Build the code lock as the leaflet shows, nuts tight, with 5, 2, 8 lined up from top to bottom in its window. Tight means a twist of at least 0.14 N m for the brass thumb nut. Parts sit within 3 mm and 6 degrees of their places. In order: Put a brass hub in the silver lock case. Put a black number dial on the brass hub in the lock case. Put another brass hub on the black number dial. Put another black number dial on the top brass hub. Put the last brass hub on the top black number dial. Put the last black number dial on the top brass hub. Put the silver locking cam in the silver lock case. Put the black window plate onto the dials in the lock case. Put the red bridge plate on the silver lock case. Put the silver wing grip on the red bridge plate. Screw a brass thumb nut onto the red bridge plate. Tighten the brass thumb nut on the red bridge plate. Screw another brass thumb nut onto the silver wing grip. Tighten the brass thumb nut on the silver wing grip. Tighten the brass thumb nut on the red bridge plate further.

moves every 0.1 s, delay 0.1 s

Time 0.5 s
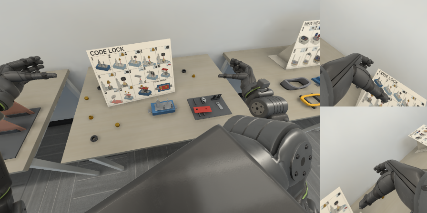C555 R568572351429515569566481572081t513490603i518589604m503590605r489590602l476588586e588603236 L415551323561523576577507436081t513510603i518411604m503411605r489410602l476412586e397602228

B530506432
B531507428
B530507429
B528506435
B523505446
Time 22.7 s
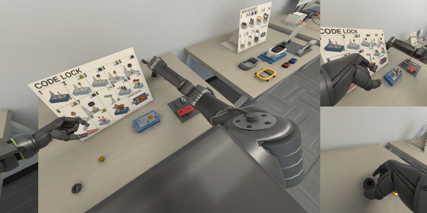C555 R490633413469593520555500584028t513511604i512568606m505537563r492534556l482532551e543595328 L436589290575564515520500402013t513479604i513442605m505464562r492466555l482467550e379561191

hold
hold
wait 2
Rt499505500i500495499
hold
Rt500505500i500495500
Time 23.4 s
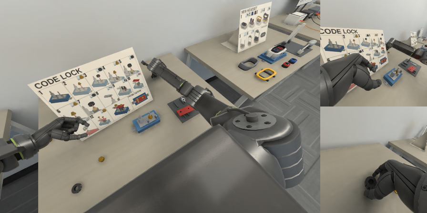C555 R490634414469593521555500584024t512514604i512564605m505537562r492534556l482532551e542595328 L436589290575564515520500402013t513479604i513442605m505464562r492466555l482467550e379561191

Rt500504500i500496500
Rt500504500i500496500
Rt500504500i500495500
Rt500504500i500496500
Rt500504500i500496500
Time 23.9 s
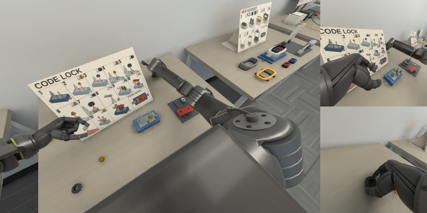C555 R490634414469593521555500584016t512519605i512559605m505536562r492534556l482532551e542595328 L436589290575564515519500402013t513479604i513442605m505464562r492466555l482467550e379561191

Rt500503499r500500499l500500499
Rt501507498i501493498m500500498r500500498l500500498
Rt501511497i502488497m500500497r500500497
Rl501500498
Rt501512498m500500497r500500498l501500498
Rm500500497r500500498
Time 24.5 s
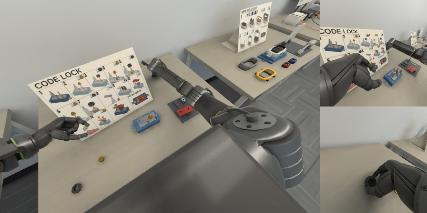C555 R490634414469593521555500584014t513520604i513558605m505537560r492534553l483532548e542595328 L436589290575564515520500402013t513479604i513442605m505464562r492466555l482467550e379561191

Rr500500498l500500498
Rm500500497r500500498l500500498
hold
Rt501511497m500500498r500500498l500500498
R501498499m500500498r500500498l500501498
R501492499
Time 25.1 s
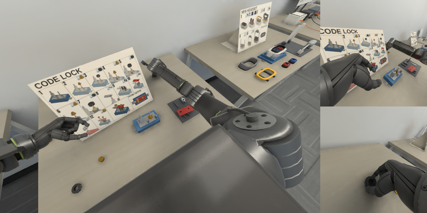C555 R490634414469593521555500584014t513521604i513558605m505537555r492533549l482533545e542595328 L436589290575564515520500402013t513479604i513442605m505464562r492466555l482467550e379561191

R501485499
R501479499m500501499r500501499l500501499e502492505
R501477499e502491506
R501482500
hold
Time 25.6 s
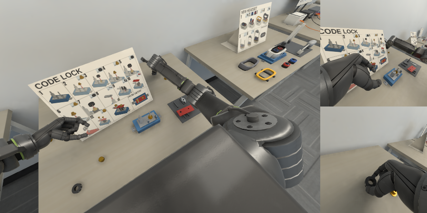C555 R490627414469593521555500583015t513521604i513558605m505538553r492534548l482534543e544593329 L436589290575564515519500402013t513479604i513442605m505464562r492466555l482467550e379561191

Rr499501499l500501500
R500498499
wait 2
R501499499
R502498499
R509495496500496500500
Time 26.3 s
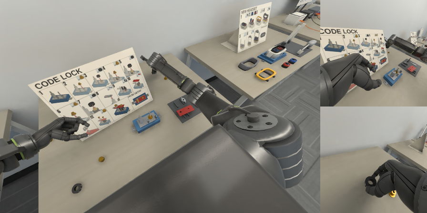C555 R490626414469593521555500584015t513521604i513558605m505538553r491535547l482535543e544593330 L436589290575564515519500402013t513479604i513442605m505464562r492466555l482467550e379561191

R518489492500490500500
R532481486500482500500
R544475481500475500500
R552470476500469500500
R554468473499466500500
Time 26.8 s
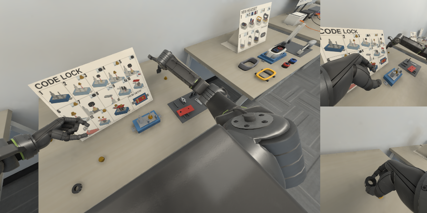C555 R502619408465593513533500594015t513521604i513558605m505538553r491535547l482535543e563592327 L436589290575564515519500402013t513479604i513442605m505464562r492466555l482467550e379561191

R549469472499464500500
R543472471499464500500e565463483
R534477470500464501500
R526482469500464501500
R517488469500464501500
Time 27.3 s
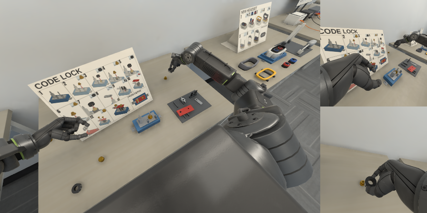C555 R518609396463593495484500599015t513521604i513558605m505538553r491535547l482535543e589579320 L436589290575564515519500402013t513479604i513442605m505464562r492466555l482467550e379561191

R509493469499464501500
R499499468499463501500
R492504467499463501500
R485508465500463501500
R481510464500464501500t502511497r500501499
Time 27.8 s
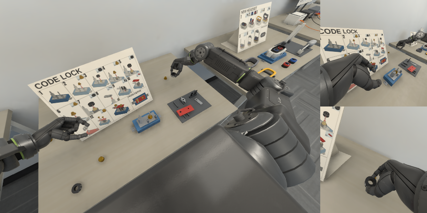C555 R519609383471593477439500579015t513521604i513558605m505538553r491535547l482535543e593575317 L436589290575564515520500402013t513479604i513442605m505464562r492466555l482467550e379561191

R478509461500464500500
R475507458499464500500
R473504454499464500500e484510509
R471501451499464501500e487501511
R469499447499464501500e488492514
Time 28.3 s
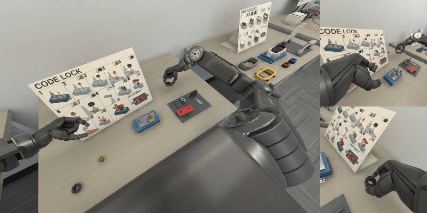C555 R509612366485593466408500540015t513521604i513558605m505538553r491536547l482535543e589580320 L436589290575564515520500402013t513479604i513442605m505464562r492466555l482467550e379561191

R468496443500464500500e487489516
R466492439500464500500e484488518
R464490435499464500500e479489520
R463487432499464501500e473488523
R464488433499465500500e468486525
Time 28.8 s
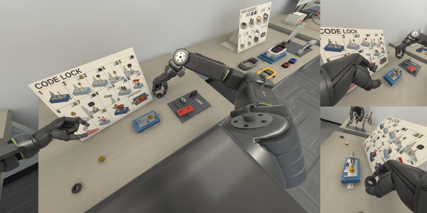C555 R496610341503593463400500491015t513521604i513558605m505538553r491536547l482535543e582575327 L436589290575564515520500402013t513479604i513442605m505464562r492466555l482467550e379561191

R469496442499470500500e470488522
R477508455499477500500e473495516
R486522472499486500500e482503508
R493531485
R498530494
